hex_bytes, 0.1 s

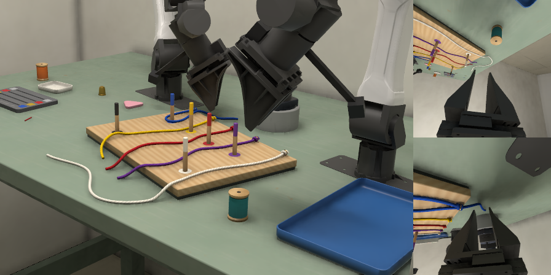R 20 400 1329, 56 82 -11, 21 -1 98, 28. L 79 285 869, -57 78 26, -41 0 -91, 28. Camera 433, 1 34 94, 100 -2 0

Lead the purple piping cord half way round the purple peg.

80A7FE7F68008008009F47EE7F880D7F17FF7EAA0C
